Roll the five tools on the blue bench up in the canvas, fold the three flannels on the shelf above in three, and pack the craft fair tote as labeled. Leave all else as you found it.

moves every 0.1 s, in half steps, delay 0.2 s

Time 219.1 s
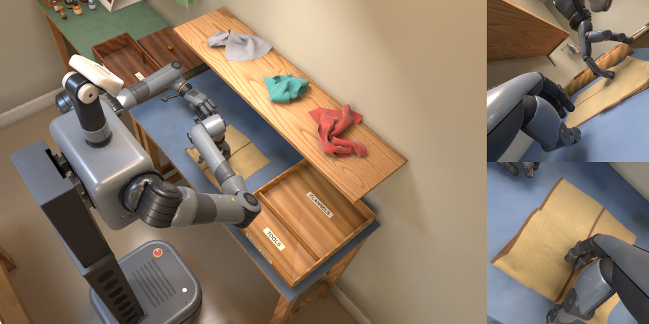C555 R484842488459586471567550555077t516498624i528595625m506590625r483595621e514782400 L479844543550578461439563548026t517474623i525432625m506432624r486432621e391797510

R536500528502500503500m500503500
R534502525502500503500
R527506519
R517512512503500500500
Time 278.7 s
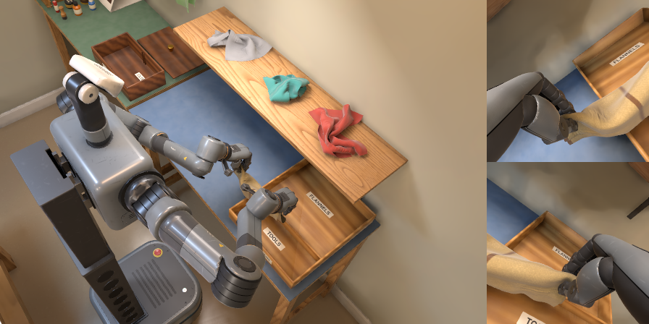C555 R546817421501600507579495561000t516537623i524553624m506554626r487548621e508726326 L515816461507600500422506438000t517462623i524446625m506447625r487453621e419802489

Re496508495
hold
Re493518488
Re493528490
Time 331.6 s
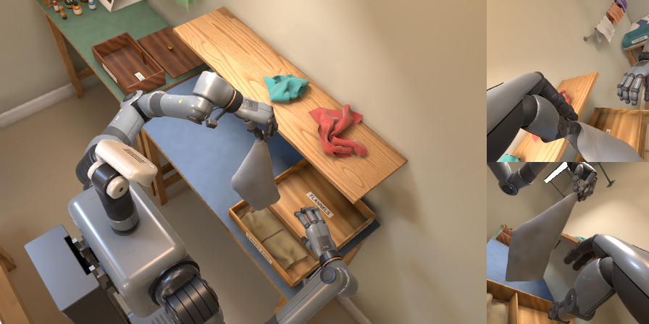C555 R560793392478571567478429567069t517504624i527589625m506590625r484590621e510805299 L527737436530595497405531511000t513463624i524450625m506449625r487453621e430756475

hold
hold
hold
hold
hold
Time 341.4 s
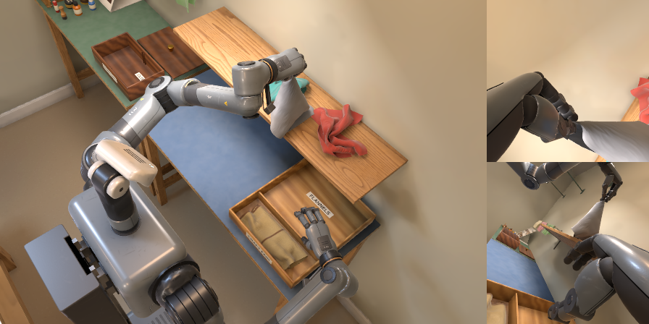C555 R560793392477571567478429567069t517504624i527589625m506590625r484590621e510805299 L544707469521578560418547467000t513463624i524450625m506449625r487453621e453735470

L473548475495500504500
L472548473495500504500
L471544472495502504500
L471544472495502504500
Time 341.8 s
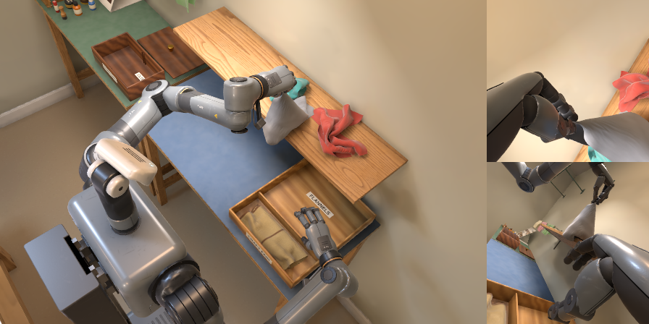C555 R560793392478571567478429567069t517504624i527589625m506590625r484590621e509805299 L539718464518580557417544465000t513463624i524450625m506449625r487453621e449741471

L471542472495502504500
L471540475495502504500
L472540473494504502500
L472540473
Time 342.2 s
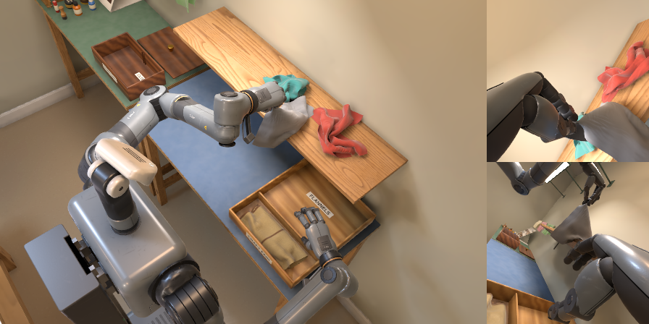C555 R560793392477571567478429567069t517504624i527589625m506590625r484590621e509805299 L532729457517582554416541465000t513463624i524450625m506449625r487453621e445749472

L475534477497502502500
L481528482497502502500
L488518487
L495510494498500501500
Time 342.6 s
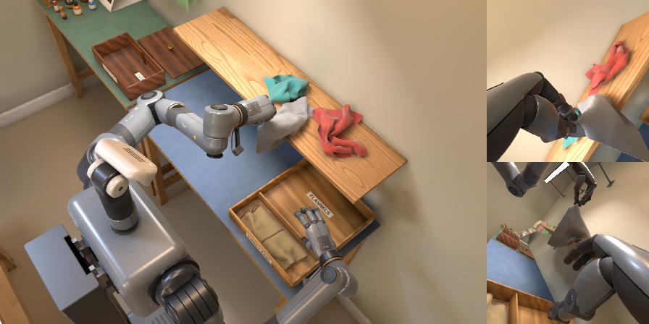C555 R560793392478571567478429567069t517504624i527589625m506590625r484590621e510805299 L527736452518584551415539466000t513463624i524450625m506449625r487453621e442753472

L498504497
hold
hold
hold
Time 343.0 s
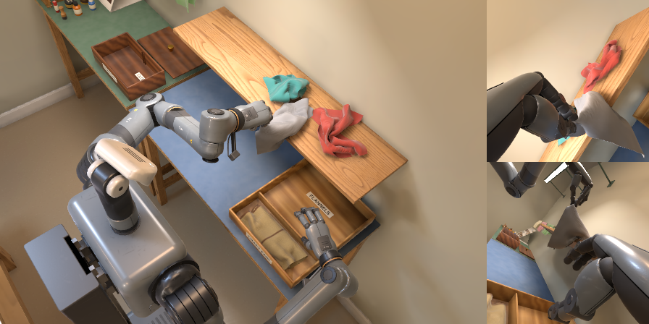C555 R560793392478571567478429567069t517504624i527589625m506590625r484590621e510805299 L525739450517585550414538466000t513463624i524450625m506449625r487453621e441755472

hold
R501500504501502502500
R500502510502502503500
R499504521503506508500
R500504533505510514500
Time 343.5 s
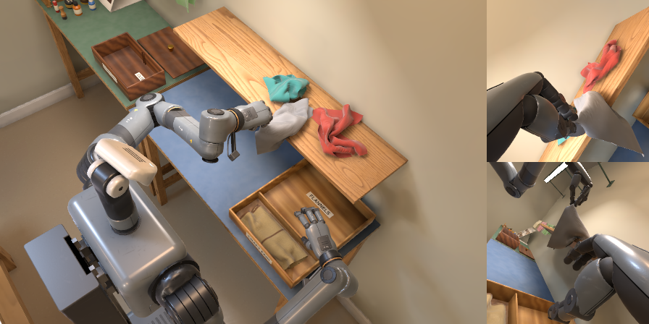C555 R560793393477570568479429567069t517504624i527589625m506590625r484590621e509805300 L525739450517585550414538466000t513463624i524450625m506449625r487453621e441755472

R500506543508514517500
R499508551509516521500
R496510558510518523500e472522536
R497508562512520526500 Le500492503
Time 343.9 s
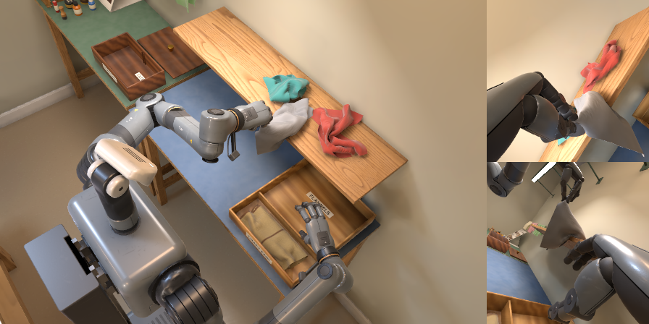C555 R560794399476566572490425565069t517504624i527589625m506590625r484590621e507807303 L525739450517585550414538466000t513463624i524450625m506449625r487453621e441755472

R497508562512522526500e467516530
R496508561512522526500e479506509 L500498500
R494510555512522526500e484504499
R494510552512522526500e484504499
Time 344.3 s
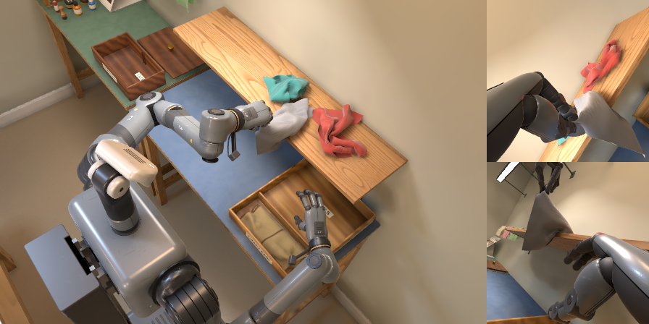C555 R560795413475555580513420559069t517504624i527589625m506590625r484590621e501810310 L525739450517585550414538466000t513463624i524450625m506449625r487453621e441754473

R493510550512520526500e485504504
R490510550512520526500e485502504
R489510546514520525500e485502504
R487510542514520525500e484504505
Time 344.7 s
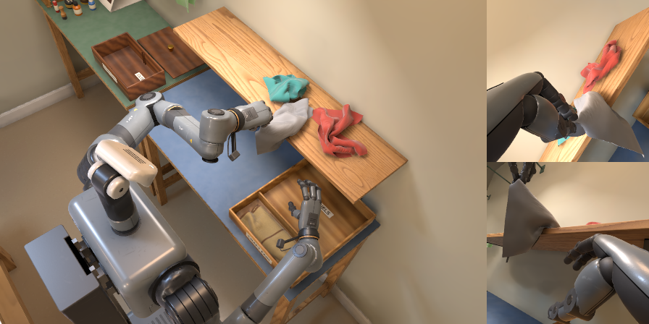C555 R558797425479543588538421548069t517504624i527589625m506590625r484590621e498811311 L525739450517585550414538466000t513463624i524450625m506449625r487453621e441754473

R485508539514520525500e485504506
R485506536513520523500e483504508
R484508532514520522500e481504512
R480508530514518522500e467504520
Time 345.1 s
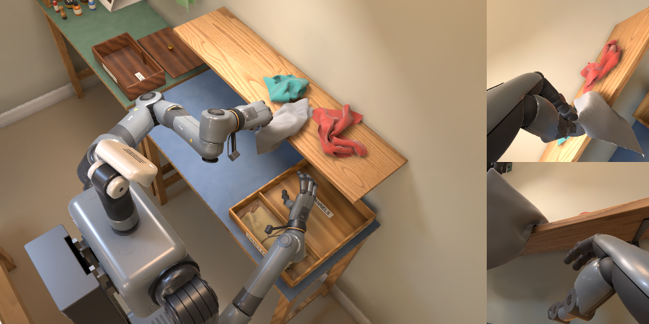C555 R556798434485530594558426533069t517504624i527589625m506590625r484590621e495812312 L525739450517585550414538466000t513463624i524450625m506449625r487453621e441754473

R478506527514518522500e453504531
R477502525514518522500e461504525
R475502524516518521500e515500494
R475504519516518521500e534498485
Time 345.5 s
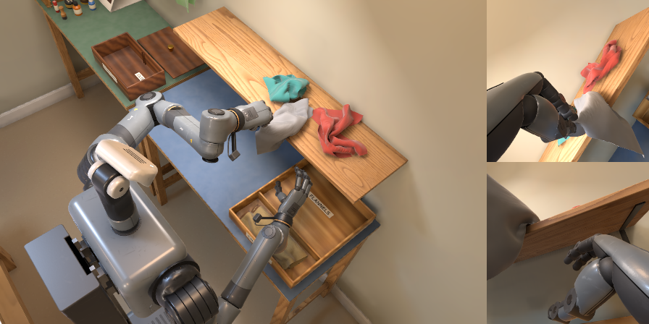C555 R552800442496517599576436514069t517504624i527589625m506590625r484590621e487813318 L525739450517585550414538466000t513463624i524450625m506449625r487453621e441754473

R476506511515518519500e518498494
R470502510516518518500e500500507
R466498508519518518500e497500510
R465496507519518518500e497500512
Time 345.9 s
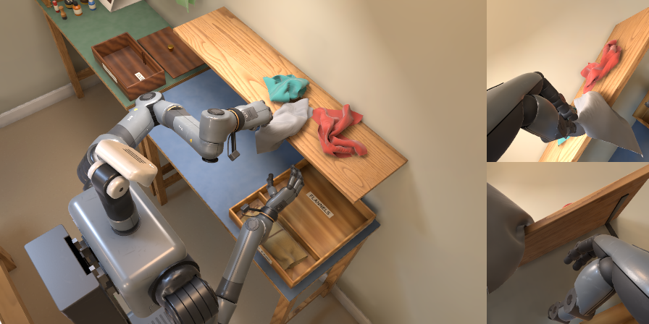C555 R548800445506507600584446499069t517504624i527589625m506590625r484590621e491813316 L525739450517585550414538466000t513463624i524450625m506449625r487453621e441754473

R464496502518518517500e495500514
R464496499518518517500e494500515
R462494496519518515500e494500515
R460492493521516514500e496500515
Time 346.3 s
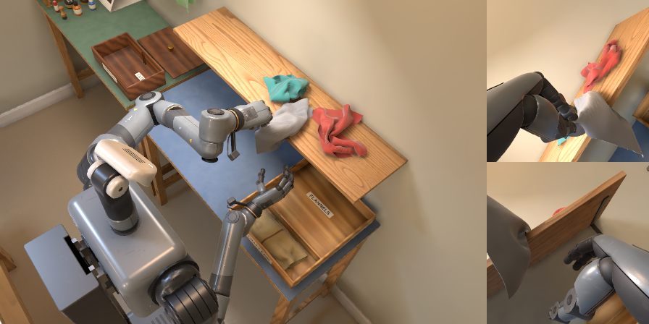C555 R540799446521494598589461478069t517504624i527589625m506590625r484590621e490813319 L525739451517585550414538466000t513463624i524450625m506449625r487453621e441754473

R456492488521516514500e496500515
R455492487522516516500e492500516
R454490482521518514500e479500519
R454490479522518513500
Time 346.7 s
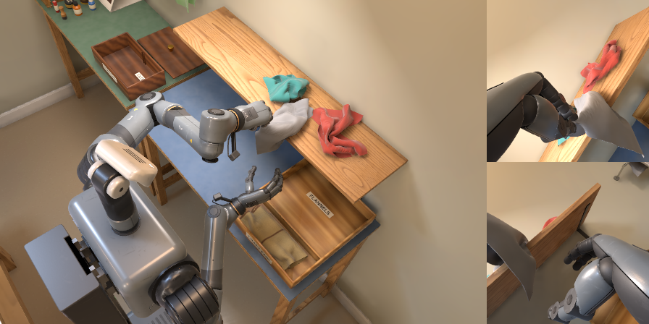C555 R532797444533484593590474464069t517504624i527589625m506590625r484590621e489813321 L525739450517585550414538466000t513463624i524450625m506449625r487453621e441754473

R456490478521516511500
R459490479520514510500e481498512
R465492481516512508500e501498512
R476494485512508506500e503500510
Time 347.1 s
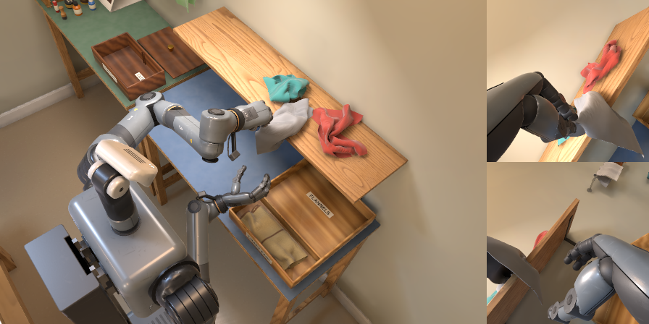C555 R523795440546473585586490450069t517504624i527589625m506590625r484590621e483813325 L525739450517585550414538466000t513463624i524450625m506449625r487453621e441754473

R484496489508506504500e502500506
R490498493506504501500e506500505
R493498498503502500500e508500504
Re503500500
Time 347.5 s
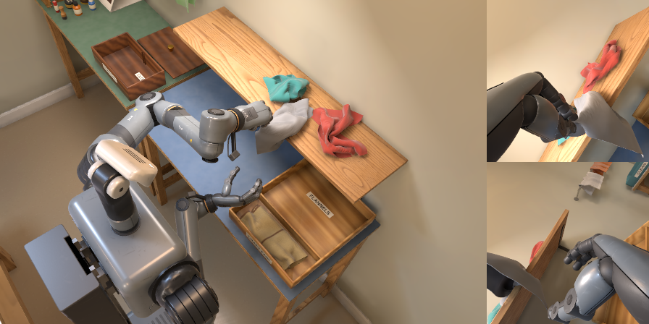C555 R517793436554468578582499443069t517504624i527589625m506590625r484590621e483812327 L525739450517585550414538466000t513463624i524450625m506449625r487453621e441754473

hold
hold
R511494514t500504500i500496500m500495500r500495500e519496518
R519486528500502500500e537492535
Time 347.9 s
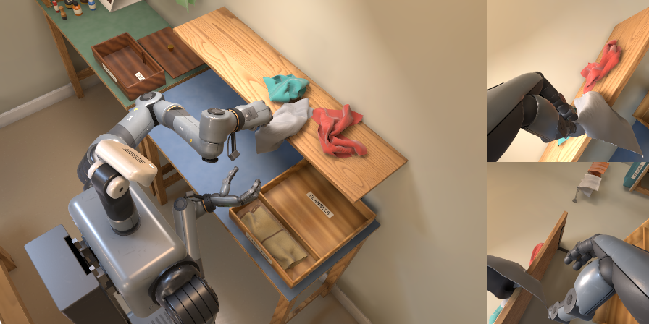C555 R517793436554467578582500443069t517504624i527589625m506590625r484590621e483812327 L525739450517585550414538466000t513463624i524450625m506449625r487453621e441754473

R522482536t500504500i500496500m500495500r500495500e544490545
R523484537500502500500t500504500i500496500m500495500r500495500e541488544
R522484536502502499500t500504500i500496500m500495500r500495500e539484545
R521482534502504499500t500504500i500496500m500495500r500495500e539480545
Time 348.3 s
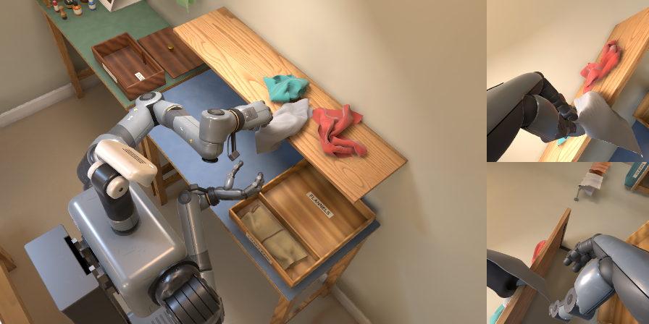C555 R521790443555467577581500442060t517508624i527585625m506584625r484584621e492810336 L525739451517585550414538466000t513463624i524450625m506449625r487453621e441754473

R520482533t500504500i500495500m500495500r500495500e539478545
R521482534500502500500t500504500i500495500m500494500r500495500e538476544
R522482536500502500500t500504500i500495500m500494500r500495500e535474543
R520484533t500504500i500495500m500494500r500495500e529474541
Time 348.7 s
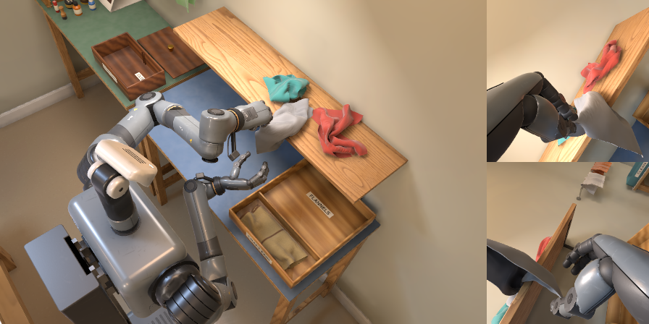C555 R525787449556466575580500440050t517512624i527580625m506579625r485578621e498807343 L525739450517585550414538466000t513463624i524450625m506449625r487453621e441754473

R513490520500502500500t500504500i500495500m500494500r500495500e517484525
Rt500504500i499494500m500494500r500495500e507494510
Rt500505500i499494500m500494500r500495500
Rt500505500i499494500m500494500r500495500
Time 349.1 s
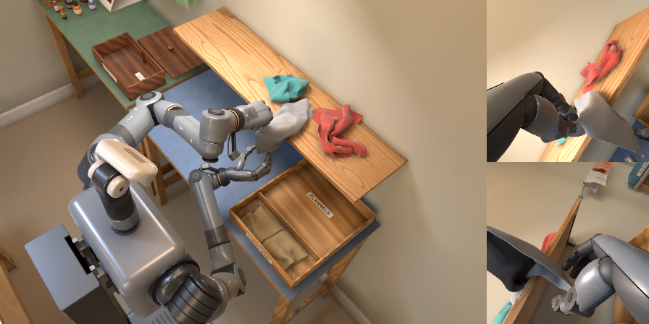C555 R529785455558466574579500439039t517517624i526574625m506571625r485572621e504802351 L525739451517585550414538466000t513463624i524450625m506449625r487453621e441754473

Rt500505500i499494500m500494500r500495500
Rt500505500i499494500m500494500r500495500
Rt500505500i499494500m500494500r500495500
Rt500505500i499494500m500494500r500495500
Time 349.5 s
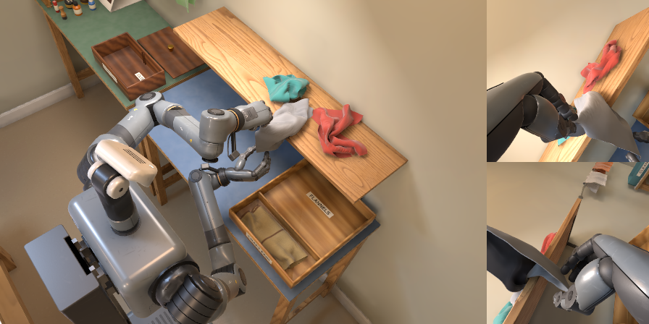C555 R529784455558466574579500439026t517522624i525566625m506564625r486566621e504802351 L525739450517585550414538466000t513463624i524450625m506449625r487453621e441754473

Rt500506500i499494500m500494500r500495500
Rt500506500i499494500m500494500r500495500
Rt500506499i499493499m500494499r500495500
Rt499506499i499493499m500494499r500495500
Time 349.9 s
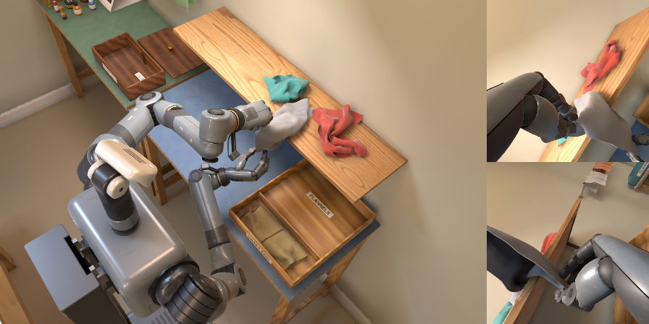C555 R529784455558466574579500439010t517529624i524558625m506555625r486559621e504802351 L525739450517585550414538466000t513463624i524450625m506449625r487453621e441754473

Rt499505500i499494500m500494500r500495500
Ri500495500r500495500
Rt500504500i500495499m500497500r500495500
Rt500506500r500495500
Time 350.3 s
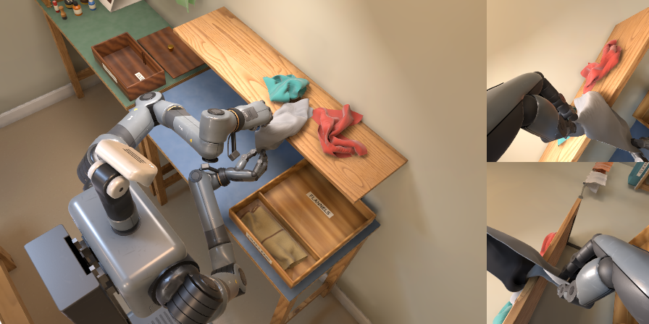C555 R529784455558466574579500439000t516535623i524552625m506549625r487554621e504802351 L525739450517585550414538466000t513463624i524450625m506449625r487453621e441754473

Rt500507500r500496500
Rt501507498i500496499m500497498
Rt503520492i499488495m500493496
Rt504531486i498481491m500489494r500499500
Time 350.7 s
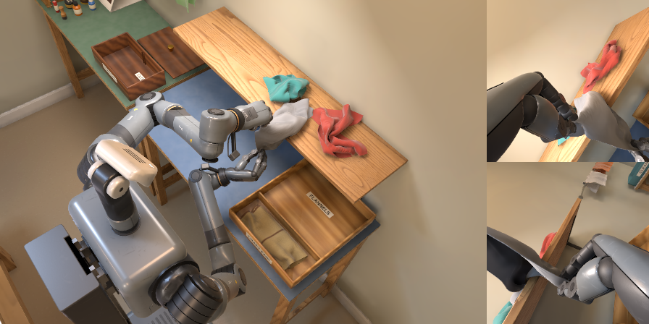C555 R529784455558466574579500439000t516536625i524551625m506549626r487549621e504802351 L525739450517585550414538466000t513463624i524450625m506449625r487453621e441754473

Rt505535483i498480490m500489493
Rm500489494
hold
hold
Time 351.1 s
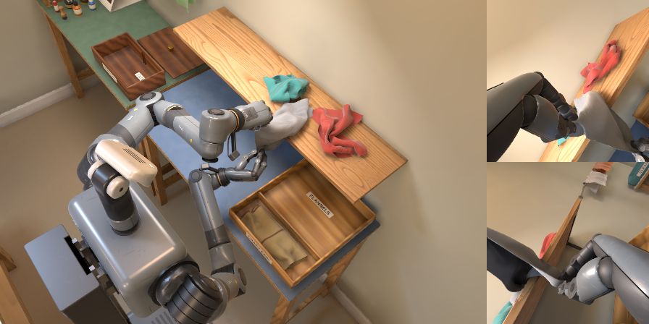C555 R529784455558466574579500439000t516538624i524548624m506548625r487547621e504802351 L525739450517585550414538466000t513463624i524450625m506449625r487453621e441754473

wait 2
R501500502 L501500502
R502500503 L502500503 B498500498
R506500508 L506500508 B495500497
R508498511 L508498511 B492500495
R510496513500498500500 L510498513500498500500 B490500494
R512498519 L512498516 B488500492
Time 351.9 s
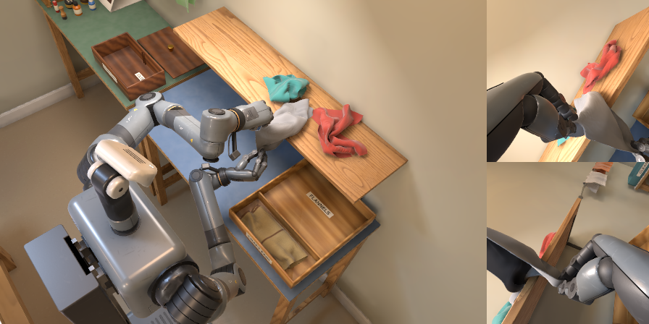C555 R529785455558466574579500438000t516538624i524548624m506548625r487547621e504802351 L526739451517585550414538466000t513463624i524450625m506449625r487453621e441754472

R514500522500498500500 L515500519500498500500 B487500491
R514500525 L515500526 B486500491
R513500528500496500500 L513500528500498500500 B485500491
R511500527 L512500529500496500500 B485500492
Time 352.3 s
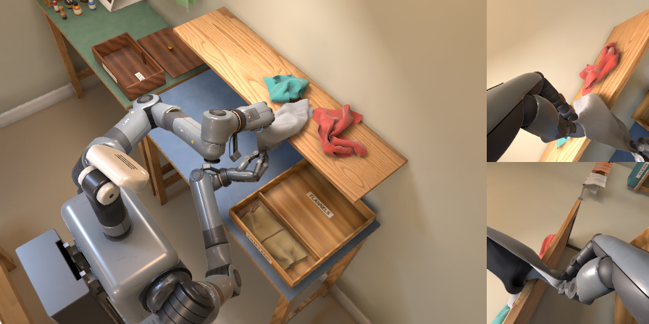C555 R531784454559466573578500437000t516538624i524548624m506548625r487547621e499799349 L527739449518585550414538467000t513463624i524450625m506449625r487453621e439754468

R508498527500496500500 L509498526 B485500492
R509498526 L509498526500496500500 B487500492
R508500524500496503500 L508500524 B488500493
R506502521 L507500520502498499500 B491500494
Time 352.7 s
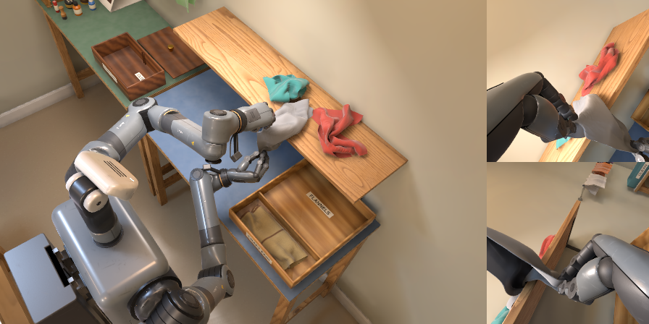C555 R530784453558465573578500438000t516538624i524548624m506548625r487547621e495797348 L527739449518585550413538467000t513463624i524450625m506449625r487453621e437753465

R502502516500498500500 L503502518500498500500 B493500496
R498500514500498500500 L498502514500498500500 B496500497
R497500510 L497500510500498500500
R495500506500498500500 L495498506
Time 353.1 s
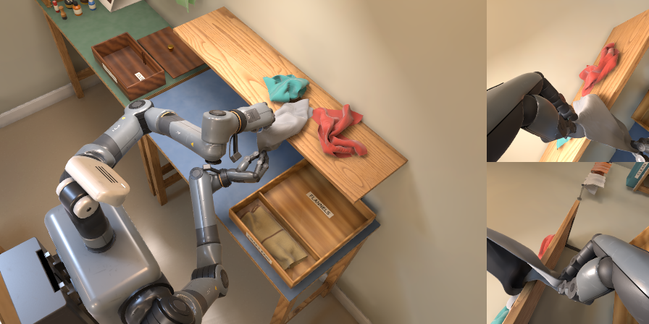C555 R530784453559466573578500438000t516538624i524548624m506548625r487547621e491795348 L527739449518585550413538467000t513463624i524450625m506449625r487453621e435753463

R495500504 L496500505500498500500
hold
R498500501 L497500500
R498500501
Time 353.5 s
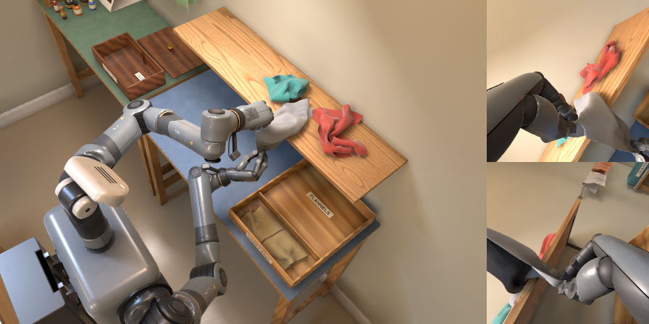C555 R529784455558466574579500438000t516538624i524548624m506548625r487547621e490794349 L526739451517585550414538466000t513463624i524450625m506449625r487453621e433754463

hold
hold
hold
R505500494500496500500 L500500497
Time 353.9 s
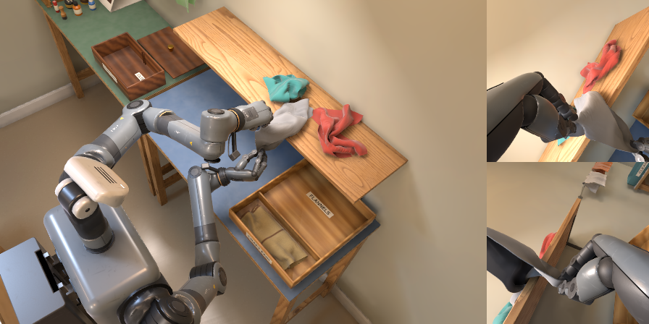C555 R529784455558466574579500438000t516538624i524548624m506548625r487547621e490794349 L525739451517585550414538466000t513463624i524450625m506449625r487453621e433754463

R509500486499490498500e531510469 L499502496499500498500
R513500478496484495500e552510453 L501504494498500497500
R515500474492480493500e558512441 L502506493498500494500
R517502470489476488500e555512430 L503508490498500494500
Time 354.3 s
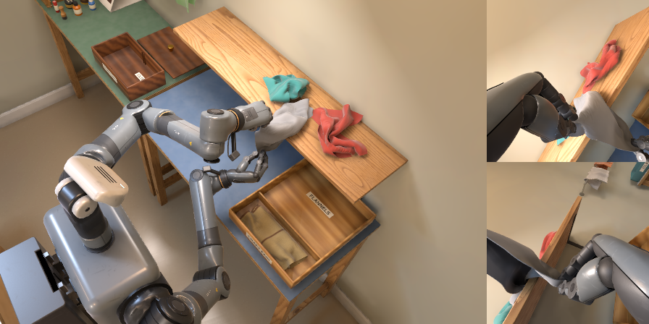C555 R530784453554466577582499443000t516538624i524548624m506548625r487547621e493795346 L525740450518585550414538465000t513463624i524450625m506449625r487453621e433754463

R519500468487476482500e558508424 L501508492496500495500
R519500468484478479500e553500427 L501506492496500495500
R518498471483478478500e542498430 L501506492
R515498474482480476500 L500506493498500497500
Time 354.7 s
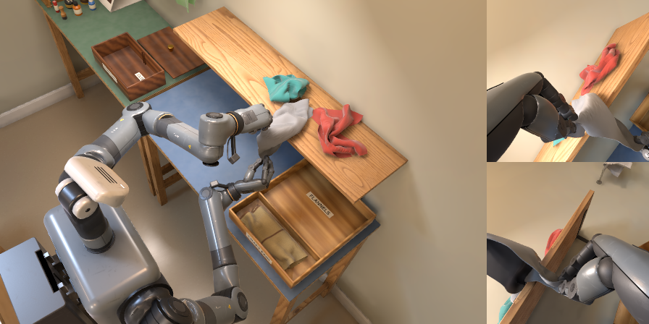C555 R533785447537469588590486458000t516538624i524548624m506549625r487547621e505797332 L526741449521585548416541464000t513463624i524450625m506449625r487453621e432756463

R513498475482482476500 L500506493496500495500
R513496478481484475500 L501506494
R511496479481484475500 L501504494499500496500
R513496480481484475500 L501504494499502496500
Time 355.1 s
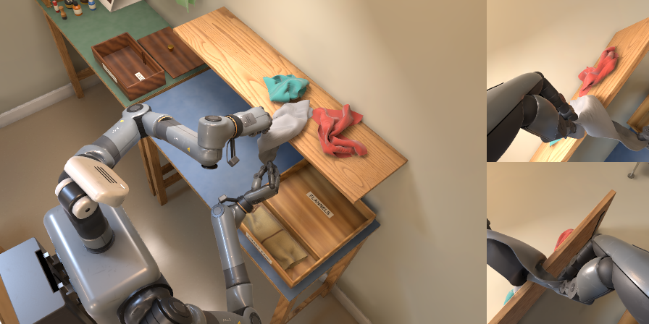C555 R535785442519477595590466474000t516539623i524548624m506549625r487547621e514796318 L526743447524586546417542464000t513463624i524450625m506449625r487453621e432757463

R513494480481486475500 L501506494498502497500
R511494482481486475500 L499506496498500497500
R511494482481486475500 L501504494498500497500
R511494482481486475500e535456463 L501504494498500497500
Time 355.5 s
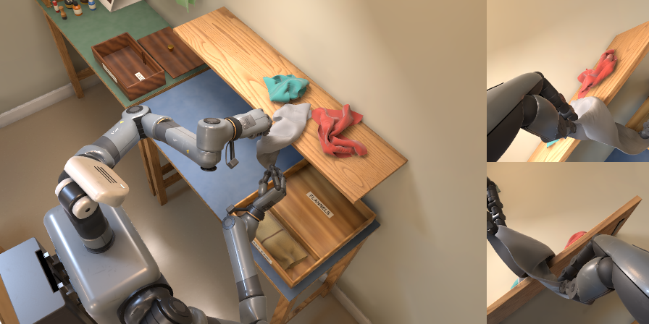C555 R538784438505489599584446490000t515539623i524548624m506549626r487547621e522789308 L526744446526585545418544464000t513463624i524450625m506449625r487453621e431759462

R511494482481488475500t506531485e535454466 L501504494498500497500
R511492482479488473500 L501506494499500496500
R510492483479488473500 L501506494499500496500
R510492483479488473500 L501504494498500497500
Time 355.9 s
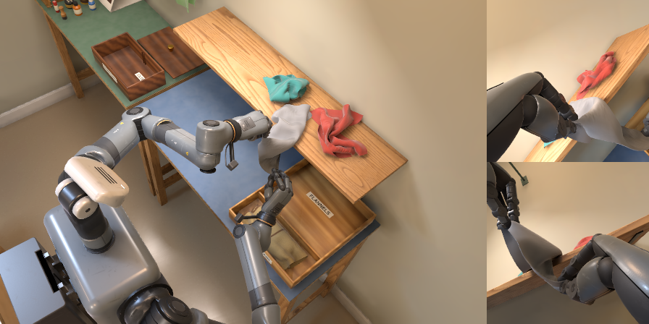C555 R539784434494504600572431507000t515540623i524548624m506549626r487547621e529781300 L527745445528585544419546463000t513463624i524450625m506449625r487453621e431760462

R508492484481488475500 L501504494498500497500
R508492484481488475500 L499504496498500497500
R508492484479488473500 L499506496498500497500
R510492483478488474500 L501506494498500497500
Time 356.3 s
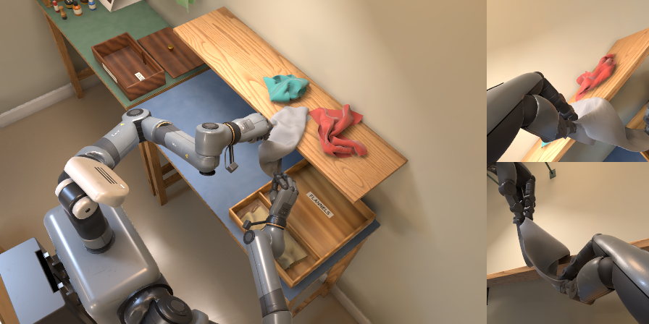C555 R541783430488520597556421524000t514540623i524548624m506550626r487547621e534771293 L527746444531585543420548462000t513463624i524450625m506449625r487453621e431762462

R508492484478488474500 L501506494498500497500
R508492484479490473500 L500504493499500496500
R510490483479490473500e510450483 L500504493499500496500
R507488482479488476500 L501506494498500497500
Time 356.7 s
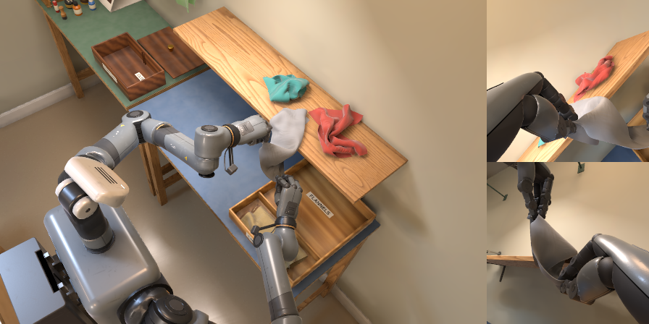C555 R543782426485538591537417541000t514540623i524548624m506550626r487547621e537761288 L527747442533585541422549462000t513463624i524450625m506449625r487453621e430763461

R507490482479488476500 L501506494498500497500
R508490484478490474500e505452486 L501506494496500495500
R508488484478490474500e504450489 L500506493
R508488481479488473500e500460487 L500506493498502494500
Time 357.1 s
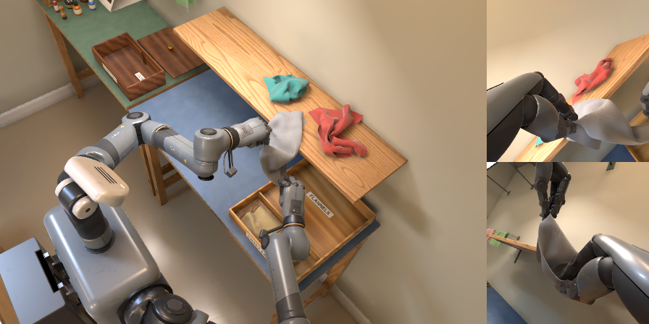C555 R545780422488556582515420558000t514540623i524548624m506550626r487547621e539749284 L528748441536585540423551461000t513463624i524450625m506449625r487453621e430765461

R507490480478490474500e500462490 L501506492498502494500
R507490480476492475500e500448493 L501508492496500495500
R507486480477492477500e500436500 L501508492496500495500
R509484478475496477500e496436495 L501508492496500495500
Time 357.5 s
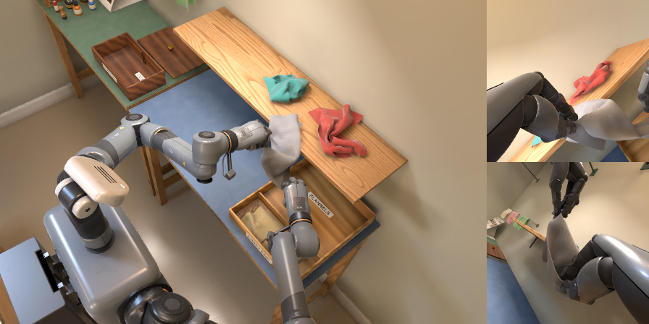C555 R547779418493569572498428569000t514540623i524548624m506550626r487547621e539742282 L528750439539584538425553461000t513463624i524450625m506449625r487453621e429766460

R509486478473500478500e495444494 L501510492496500495500
R507486480473502478500 L500508490497500492500
R506484478475506477500 L500508490497500492500
R507486477476512478500 L502510489497500492500
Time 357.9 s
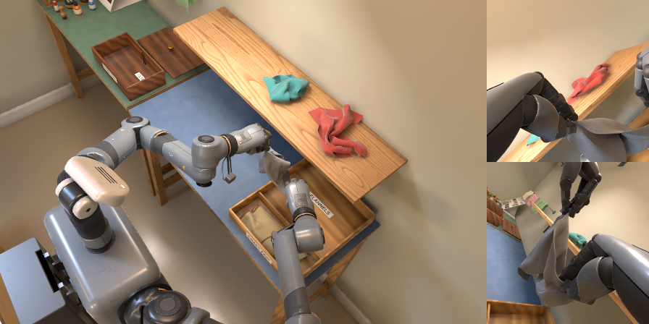C555 R549777413504582557485444581000t514541623i524548624m506551626r487547621e538730281 L528752437542583536427555459000t513463624i524450625m506449625r487453621e428769460

R509482476478518481500 L502512489495500494500
R511482474484522482500 L502512489495500494500
R511480474492528483500 L500510487496500491500
R509480473500532487500 L500510487496502491500
